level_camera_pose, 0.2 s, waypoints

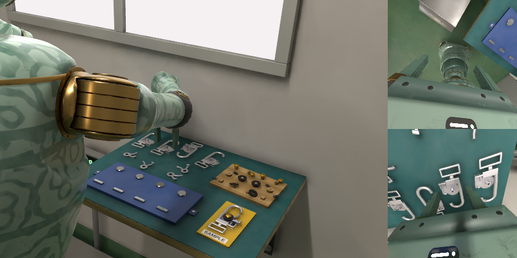R -60 598 1165, 4 100 8, -84 -1 54, 62. L -416 429 900, 0 100 0, 98 0 -20, 110. Camera 629, 2 42 91, 100 -6 0
R485649541504600508416499554062 L396607475500600500598500480110

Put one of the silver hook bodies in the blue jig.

hold
